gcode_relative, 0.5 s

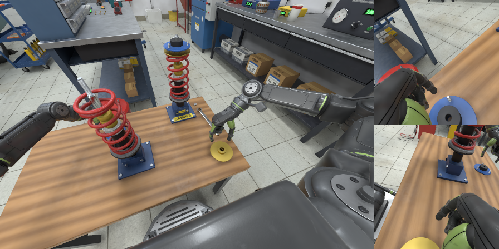R 334 -266 744, -36 10 -93, 27 96 0, 38, tips 15 11 124, 15 84 126, 6 44 74, -10 40 66, -21 39 60. L 636 210 701, -9 -24 -97, -95 32 0, 46, tips 15 -5 125, 15 -88 125, 6 -44 74, -10 -41 66, -21 -39 59. Base. Camera 94 -26 1205, 60 -22 -77, -34 -94 0

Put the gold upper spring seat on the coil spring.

T1 G91 G1 X-5.6 Y-21.8 Z-33.1 A0.0 B0.0 C0.3 S41.2
